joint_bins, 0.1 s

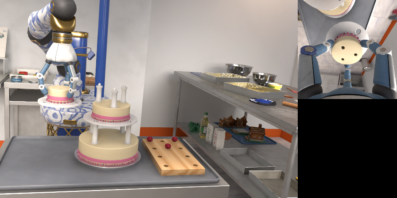R joints 21 61 82 49 118 -103 -137, 636 55 271, -1 0 -100, 97 -23 -1, 72, tips 0 -45 146, 38 22 147, -38 22 146. Torso joints 575. Base. Camera 1620 207 480, -97 12 -21, 11 99 9

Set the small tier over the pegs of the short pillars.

128 125 131 133 129 126 120 103 128 128 128 128 128 128 128 128 128 128 128 128 128
